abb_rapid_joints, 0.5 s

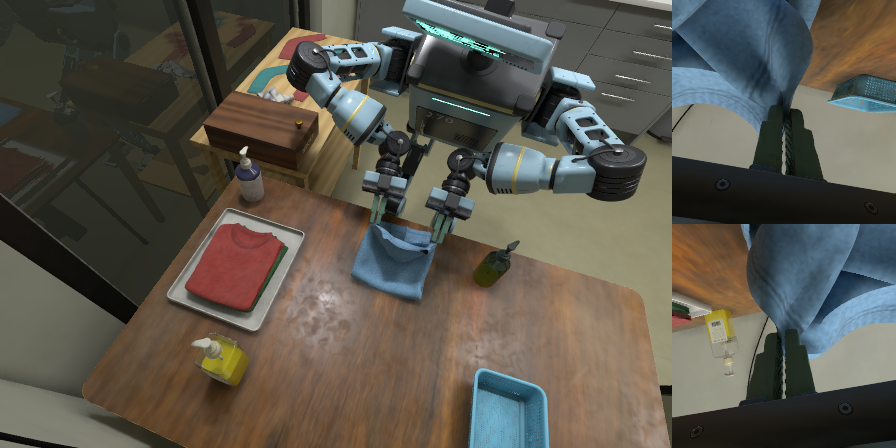R joints 143 31 -119 125 26 -70 -70, 582 -91 149, 87 15 -47, -16 99 3, 5. L joints 139 21 -115 124 32 -88 -63, 564 74 147, 88 4 -46, -6 100 -3, 5. Torso joints 307. Base. Camera 1104 12 871, -53 -22 -82, -43 90 4
T_ROB_R: MoveAbsJ [142.7,31.1,-119.5,125.1,25.5,-69.6,-70.2], vmax, fine, tool0;
T_ROB_R: g_MoveTo 4.9;
T_ROB_L: MoveAbsJ [139.2,21.5,-114.6,123.6,32.0,-88.4,-62.5], vmax, fine, tool0;
T_ROB_L: g_MoveTo 5.2;
Set_torso [307.1];
Set_base [0.0,0.0,0.0];

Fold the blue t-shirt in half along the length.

T_ROB_R: MoveAbsJ [134.1,30.2,-124.5,133.1,11.4,-80.9,-62.4], vmax, fine, tool0;
T_ROB_R: g_MoveTo 6.5;
T_ROB_L: MoveAbsJ [131.0,15.6,-120.1,129.8,23.3,-101.2,-52.1], vmax, fine, tool0;
T_ROB_L: g_MoveTo 6.8;
Set_base [-0.2,0.0,0.0];
